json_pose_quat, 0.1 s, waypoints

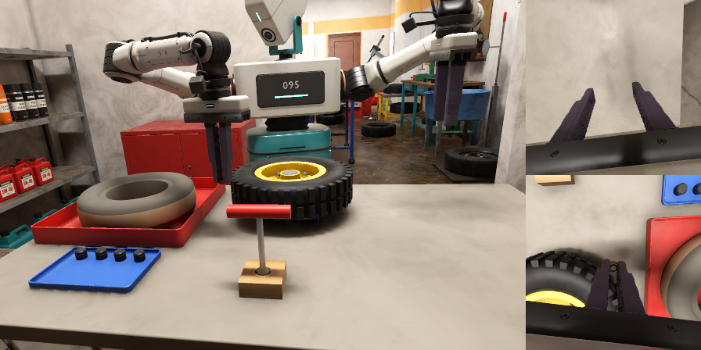R 475 -207 987, 1 0 -100, -43 -90 0, 12. L 468 283 1077, 0 0 -100, -97 25 0, 62. Base. Camera 1179 -169 1197, -95 6 -29, 8 99 -6
{"right": {"position": [0.475, -0.207, 0.987], "rotation": [0.001, 0.975, -0.221, 0.003], "gripper": 0.012}, "left": {"position": [0.468, 0.283, 1.077], "rotation": [0.001, 0.614, -0.789, -0.001], "gripper": 0.062}, "base": [0.000, 0.000, 0.000]}

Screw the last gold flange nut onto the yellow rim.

{"right": {"position": [0.457, -0.177, 0.994], "rotation": [0.002, 1.000, 0.009, 0.000], "gripper": 0.008}, "left": {"position": [0.468, 0.283, 1.078], "rotation": [0.000, 0.610, -0.792, 0.000]}}
